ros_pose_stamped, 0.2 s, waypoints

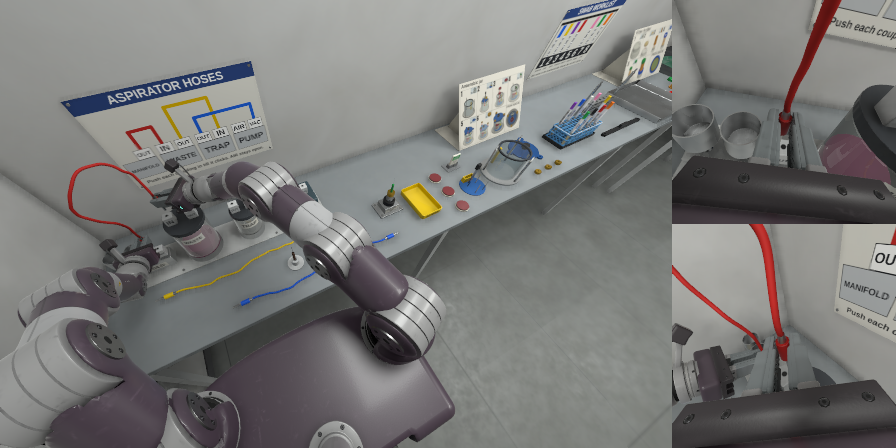R 664 210 288, 48 82 -33, 86 -50 0, 15. L 651 327 157, 92 0 -39, 0 -100 -1, 15. Base. Camera 8 -30 865, 50 -26 -83, -45 -89 0
right_pose: {position: {x: 0.6641, y: 0.2099, z: 0.2878}, orientation: {x: -0.706, y: -0.406, z: -0.504, w: 0.289}}
right_gripper: {position: 0.0145}
left_pose: {position: {x: 0.6510, y: 0.3270, z: 0.1572}, orientation: {x: -0.834, y: 0.002, z: -0.552, w: 0.004}}
left_gripper: {position: 0.0145}
base: {forward: 0.0000, left: 0.0000, turn_left: 0.000}

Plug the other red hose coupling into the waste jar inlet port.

right_pose: {position: {x: 0.6603, y: 0.2116, z: 0.2855}, orientation: {x: -0.706, y: -0.406, z: -0.503, w: 0.289}}
right_gripper: {position: 0.0000}
left_pose: {position: {x: 0.6508, y: 0.3231, z: 0.1548}, orientation: {x: -0.834, y: 0.002, z: -0.552, w: 0.004}}
left_gripper: {position: 0.0000}
base: {forward: 0.0001, left: 0.0000, turn_left: 0.000}
